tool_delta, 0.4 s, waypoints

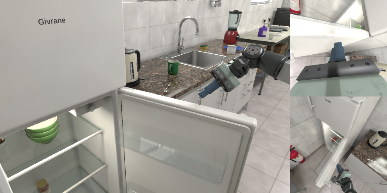R 207 315 653, -79 57 -22, -60 -68 42, 0. Camera 1316, 0 45 90, 100 0 0

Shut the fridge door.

R486441511523499501505
